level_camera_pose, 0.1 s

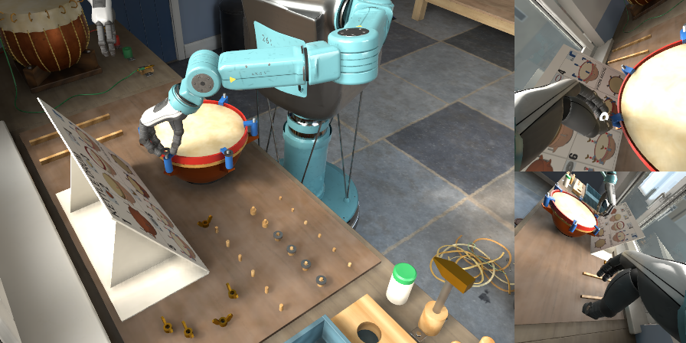R -414 579 1185, 0 100 0, 12 0 -99, 60, tips 15 9 124, 21 84 125, 4 84 125. L -205 619 770, -1 100 -3, 100 0 -9, 14, tips 16 -30 124, 24 -60 125, 7 -60 126. Base. Camera 790, -1 67 75, 100 1 0
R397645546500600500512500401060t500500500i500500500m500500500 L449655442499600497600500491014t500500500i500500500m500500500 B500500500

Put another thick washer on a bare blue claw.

Ri500499500 L449655442499600496600500491000t501495499i500501500m500504499
